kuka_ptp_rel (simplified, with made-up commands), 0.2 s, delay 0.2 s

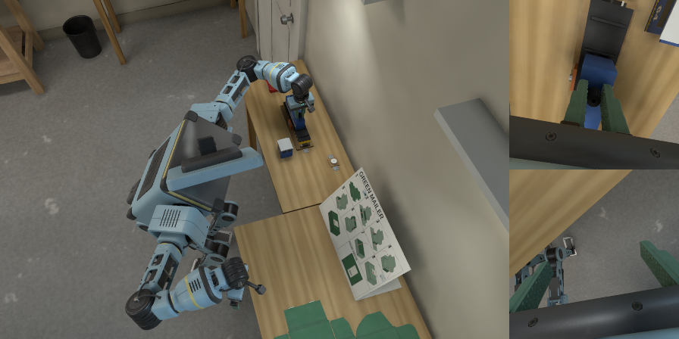R joints 48 108 13 121 119 -102 34, 349 -422 200, 0 0 -100, 0 -100 0, 110. L joints 138 79 -85 111 99 -106 -29, 436 435 122, 0 0 -100, -89 -45 0, 17. Torso joints 281. Base. Camera 535 -773 1645, -14 50 -86, 98 20 -4

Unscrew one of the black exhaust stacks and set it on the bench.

R: PTP_REL {A1 -0.29, A2 0.06, A3 0.03, A4 -0.19, A5 -0.08, A6 0.13, A7 -0.18}
L: PTP_REL {A1 -0.13, A2 0.56, A3 0.13, A4 -0.20, A5 -0.18, A6 -0.17, A7 -0.78}
L: GRIP(16.6)
